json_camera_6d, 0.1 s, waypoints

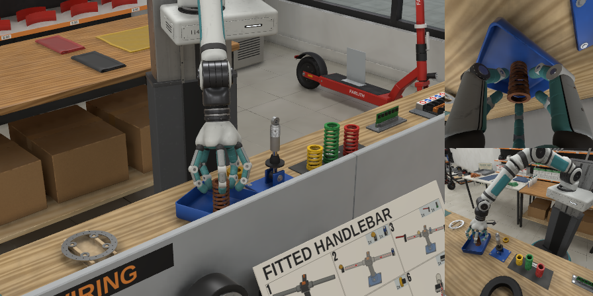R -3 86 1711, 5 100 8, 64 3 -77, 66, tips 0 -41 146, 39 -13 146, 24 33 147, -24 33 147, -39 -13 147. Camera 878, -2 -91 -42
{"arm": {"position": [-0.003, 0.086, 1.711], "rotation": [0.766, -0.088, 0.636, 0.641, 0.026, -0.768], "gripper": 0.066, "thumb": [0.000, -0.041, 0.146], "index": [0.039, -0.013, 0.146], "middle": [0.024, 0.033, 0.147], "ring": [-0.024, 0.033, 0.147], "little": [-0.039, -0.013, 0.147]}}

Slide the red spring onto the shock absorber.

{"arm": {"position": [0.004, 0.031, 1.695], "rotation": [0.766, -0.089, 0.636, 0.640, 0.026, -0.768], "gripper": 0.060, "thumb": [0.000, -0.038, 0.146], "index": [0.035, -0.011, 0.146], "middle": [0.021, 0.029, 0.145], "ring": [-0.021, 0.029, 0.145], "little": [-0.034, -0.011, 0.145]}}
